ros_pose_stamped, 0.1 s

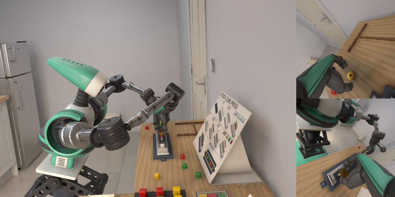R 483 -109 124, 0 0 -100, -50 87 0, 22, tips 14 26 125, 24 62 126, 6 63 125, -10 41 57, -21 40 52. L 487 279 40, 0 0 -100, -50 -87 0, 54, tips 15 -12 125, 24 -81 125, 6 -81 126, -10 -40 66, -21 -39 59. Base. Camera 468 -1352 544, -3 98 -21, 100 1 -7
right_pose: {position: {x: 0.4826, y: -0.1086, z: 0.1242}, orientation: {x: -0.258, y: 0.966, z: 0.001, w: 0.000}}
right_gripper: {position: 0.0218}
right_thumb: {thumb_x: 0.0142, thumb_y: 0.0260, thumb_z: 0.1247}
right_index: {index_x: 0.0245, index_y: 0.0623, index_z: 0.1261}
right_middle: {middle_x: 0.0064, middle_y: 0.0633, middle_z: 0.1250}
right_ring: {ring_x: -0.0096, ring_y: 0.0407, ring_z: 0.0571}
right_little: {little_x: -0.0213, little_y: 0.0405, little_z: 0.0519}
left_pose: {position: {x: 0.4867, y: 0.2792, z: 0.0399}, orientation: {x: -0.966, y: 0.257, z: 0.000, w: 0.001}}
left_gripper: {position: 0.0536}
left_thumb: {thumb_x: 0.0150, thumb_y: -0.0125, thumb_z: 0.1246}
left_index: {index_x: 0.0240, index_y: -0.0810, index_z: 0.1252}
left_middle: {middle_x: 0.0062, middle_y: -0.0812, middle_z: 0.1256}
left_ring: {ring_x: -0.0100, ring_y: -0.0403, ring_z: 0.0660}
left_little: {little_x: -0.0210, little_y: -0.0390, little_z: 0.0593}
base: {forward: 0.0000, left: 0.0000, turn_left: 0.000}

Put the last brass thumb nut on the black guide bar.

right_pose: {position: {x: 0.4834, y: -0.1087, z: 0.1171}, orientation: {x: -0.263, y: 0.965, z: 0.001, w: 0.002}}
right_gripper: {position: 0.0068}
right_thumb: {thumb_x: 0.0163, thumb_y: 0.0399, thumb_z: 0.1217}
right_index: {index_x: 0.0229, index_y: 0.0545, index_z: 0.1236}
right_middle: {middle_x: 0.0062, middle_y: 0.0588, middle_z: 0.1234}
right_ring: {ring_x: -0.0106, ring_y: 0.0415, ring_z: 0.0567}
right_little: {little_x: -0.0213, little_y: 0.0417, little_z: 0.0514}
left_pose: {position: {x: 0.4866, y: 0.2784, z: 0.0407}, orientation: {x: -0.966, y: 0.258, z: 0.000, w: 0.001}}
left_gripper: {position: 0.0540}
left_thumb: {thumb_x: 0.0151, thumb_y: -0.0124, thumb_z: 0.1245}
left_index: {index_x: 0.0240, index_y: -0.0805, index_z: 0.1252}
left_middle: {middle_x: 0.0061, middle_y: -0.0805, middle_z: 0.1256}
left_ring: {ring_x: -0.0100, ring_y: -0.0405, ring_z: 0.0655}
left_little: {little_x: -0.0206, little_y: -0.0390, little_z: 0.0595}
